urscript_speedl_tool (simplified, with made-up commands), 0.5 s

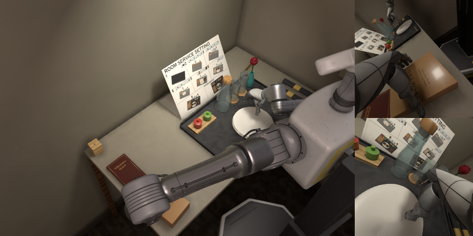R 381 1203 1041, 0 100 0, -50 0 87, 54, tips 11 3 134, 17 99 136, 7 47 80, -11 44 71. L -52 1227 539, 0 100 0, -64 0 -77, 104, tips 7 25 127, 25 -124 128, 6 -123 129, -11 -124 125. Base. Camera 1282, 0 78 63, 100 0 0

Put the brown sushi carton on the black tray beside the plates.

right: speedl(in_tool([0.000, 0.000, 0.000, 0.00, 0.00, 0.00]), a=5)
right: rq_move(124)
right: set_thumb([0.000, 0.000, 0.000])
right: set_index([0.000, 0.000, 0.000])
right: set_middle([0.000, 0.000, 0.000])
right: set_ring([0.000, 0.000, 0.000])
left: speedl(in_tool([-0.001, 0.000, 0.030, 0.00, 0.00, 0.00]), a=5)
left: rq_move(0)
left: set_thumb([0.001, -0.013, 0.004])
left: set_index([0.000, 0.001, 0.002])
left: set_middle([0.000, 0.014, 0.009])
left: set_ring([0.000, 0.015, 0.009])
set_base([0.000, 0.000, 0.000])
